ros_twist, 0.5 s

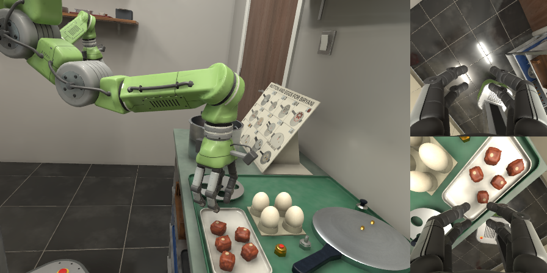R 271 -545 77, 2 -7 -100, -99 -16 -1, 29, tips 18 -22 147, 18 22 146, -18 22 146, -18 -22 147. L 464 435 193, 19 7 -98, 33 -94 0, 40, tips 18 28 147, 18 -28 146, -18 -28 146, -18 28 146. Base. Camera -147 -869 409, 70 63 -33, 69 -72 10

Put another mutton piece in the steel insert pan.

right_twist: {linear: {x: -0.017, y: -0.016, z: -0.007}, angular: {x: 0.00, y: 0.01, z: 0.09}}
right_gripper: {position: 0.029}
right_thumb: {thumb_x: 0.000, thumb_y: 0.000, thumb_z: 0.000}
right_index: {index_x: 0.000, index_y: 0.000, index_z: 0.000}
right_middle: {middle_x: 0.000, middle_y: 0.000, middle_z: 0.000}
right_ring: {ring_x: 0.000, ring_y: 0.000, ring_z: 0.000}
left_twist: {linear: {x: 0.000, y: -0.001, z: 0.000}, angular: {x: 0.00, y: 0.00, z: 0.00}}
left_gripper: {position: 0.040}
left_thumb: {thumb_x: 0.000, thumb_y: 0.000, thumb_z: 0.000}
left_index: {index_x: 0.000, index_y: 0.000, index_z: 0.000}
left_middle: {middle_x: 0.000, middle_y: 0.000, middle_z: 0.000}
left_ring: {ring_x: 0.000, ring_y: 0.000, ring_z: 0.000}
cmd_vel: {linear: {x: 0.000, y: 0.000}, angular: {z: 0.000}}
